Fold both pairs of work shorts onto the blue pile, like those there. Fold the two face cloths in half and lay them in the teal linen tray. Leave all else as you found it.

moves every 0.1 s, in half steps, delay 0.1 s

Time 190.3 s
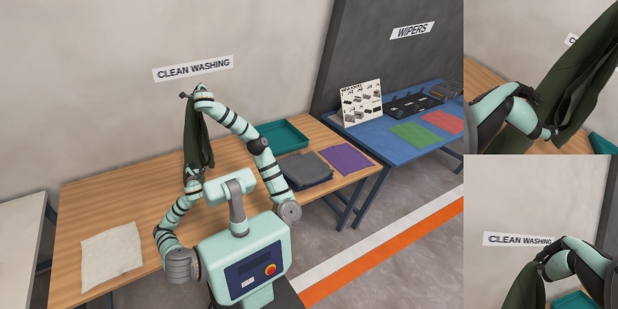C541 R457620492450564558537455581000t513539601i519547605m503547603e526653441 L456699461547526584587500451049t513491604i517430605m503430605e416747397

L516498516488512507500e530504514
L516498516486512509500e519492513
L516500516489510509500
L517500520494506505500
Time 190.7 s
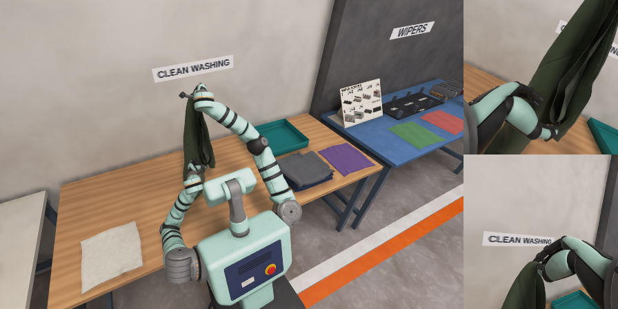C541 R457620492450564558537455581000t513539601i519547605m503547603e526653441 L460700466553539575582500443049t513491604i517430605m503430605e422746401

L516500526
L516500526
L515500524
L509498514
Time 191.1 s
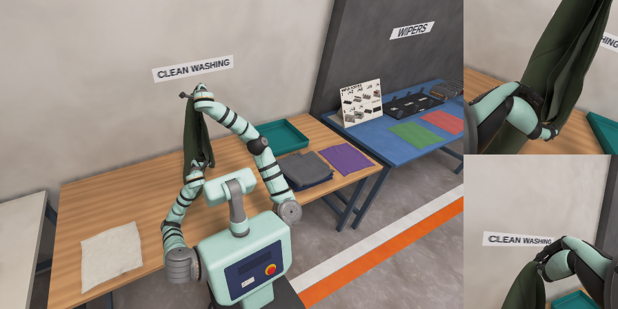C541 R457620492450564558537455581000t513539601i519547605m503547603e526653441 L463701472554541574581500441049t513491604i517430605m503430605e424744403

hold
hold
hold
hold
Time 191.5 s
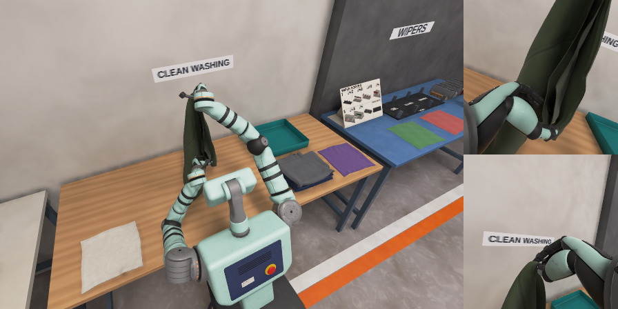C541 R457620492450564558537455581000t513539601i519547605m503547603e526653441 L464701473554541574581500441049t513491604i517430605m503430605e424744403

hold
hold
hold
hold
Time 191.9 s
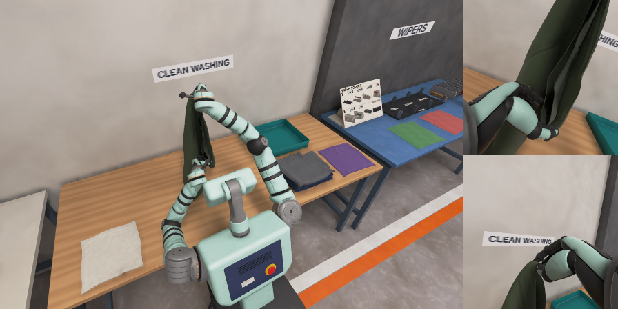C541 R457620492450564558537455581000t513539601i519547605m503547603e526653441 L464701473554541574581500441049t513491604i517430605m503430605e424744403

hold
hold
hold
hold
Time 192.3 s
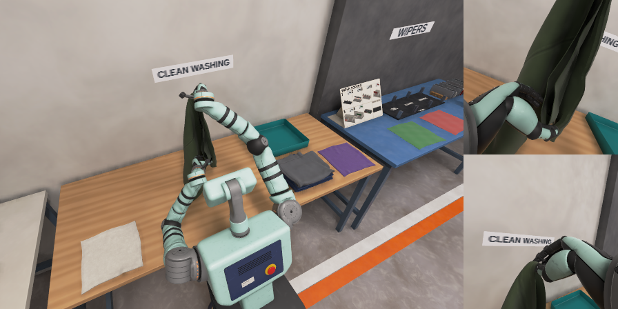C541 R457620492450564558537455581000t513539601i519547605m503547603e526653441 L464701473554541574581500441049t513491604i517430605m503430605e424744403

hold
hold
hold
hold
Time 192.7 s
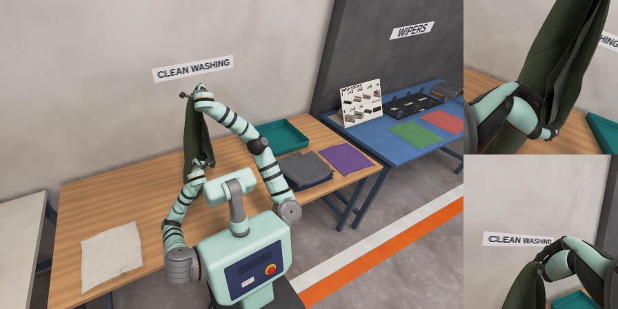C541 R457620492450564558537455581000t513539601i519547605m503547603e526653441 L464701473554541574581500441049t513491604i517430605m503430605e424744403

hold
hold
hold
hold
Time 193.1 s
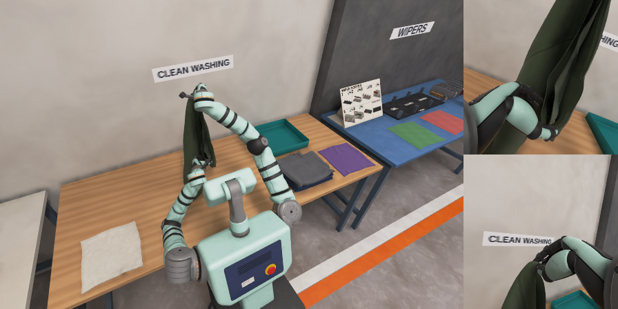C541 R457620492450564558537455581000t513539601i519547605m503547603e526653441 L464701473554541574581500441049t513491604i517430605m503430605e424744403

hold
hold
hold
hold
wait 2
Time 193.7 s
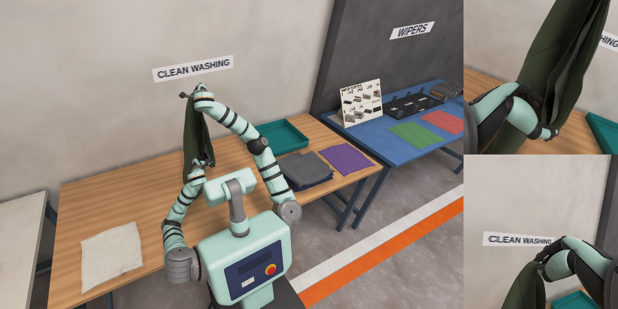C541 R457620492450564558537455581000t513539601i519547605m503547603e526653441 L464701473554541574581500441049t513491604i517430605m503430605e424744403

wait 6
L508498501t500498500i500501500
L515500506t500492500i500505500m500503500
L516500507t500498500i500501500m500501500
L515500506t500487498i500508499m500505499
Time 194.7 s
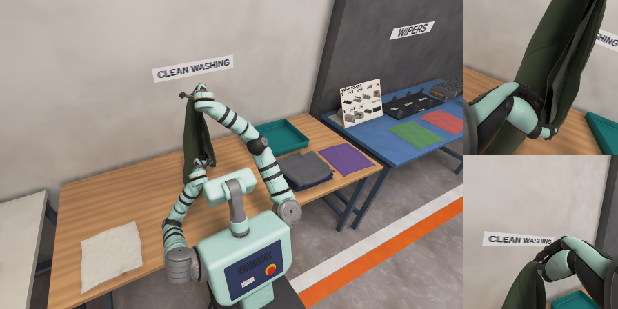C541 R457620492450564558537455581000t513539601i519547605m503547603e526653441 L465702474554541574581500441043t513488604i517433605m503431605e425744403

L510500502t499501500i500501500m500502500
Li500499500
hold
Lt500500501i500501500m500502500
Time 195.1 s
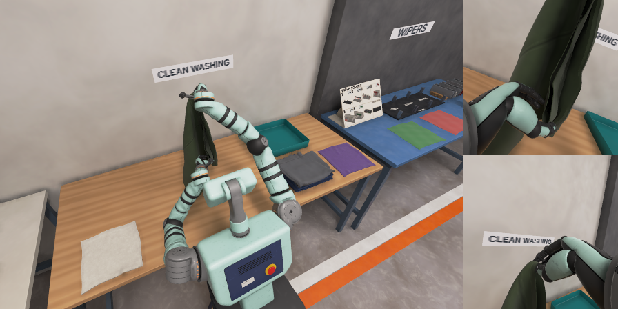C541 R457620492450564558537455581000t513539601i519547605m503547603e526653441 L467702475554541574581500441040t512486604i517434605m503433605e426744404

Lt501493500i500505500
Lt501484497i500511499m500505499
L503496497t502478494i500515497m500507498
Lt501483496m500507499
